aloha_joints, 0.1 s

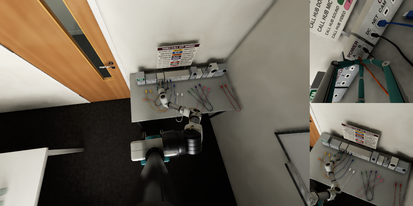R joints 33 32 -76 75 -37 -42 -75, 722 -158 48, 90 0 -43, -43 0 -90, 6, tips 0 -9 200, 8 4 199, -8 5 199. Torso joints 484. Base. Camera 32 -15 1203, 36 -4 -93, -13 -99 0
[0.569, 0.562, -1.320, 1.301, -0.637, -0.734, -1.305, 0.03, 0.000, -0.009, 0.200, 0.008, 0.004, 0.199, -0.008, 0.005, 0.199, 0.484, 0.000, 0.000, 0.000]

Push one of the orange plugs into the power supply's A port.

[0.577, 0.554, -1.319, 1.287, -0.631, -0.726, -1.309, 0.00, 0.000, -0.009, 0.199, 0.004, 0.004, 0.198, -0.005, 0.004, 0.198, 0.484, 0.000, 0.000, 0.000]
